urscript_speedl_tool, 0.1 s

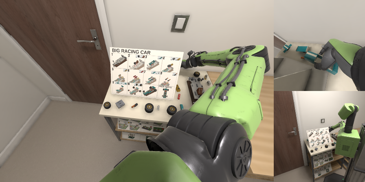R 236 505 588, -74 64 -20, 0 29 96, 19, tips 15 24 124, 15 71 125, 6 45 63, -10 43 56. Base. Head -38 52. Camera 573, 0 79 61, 100 0 0

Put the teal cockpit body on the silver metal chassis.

speedl(in_tool([-0.061, 0.007, -0.057, -0.03, -0.36, -0.40]), a=5)
rq_move(246)
set_thumb([0.000, 0.000, 0.000])
set_index([0.000, 0.000, 0.000])
set_middle([0.000, 0.000, 0.000])
set_ring([0.000, 0.000, 0.000])
set_base([0.000, 0.000, 0.00])
set_head([0.00, 0.00])
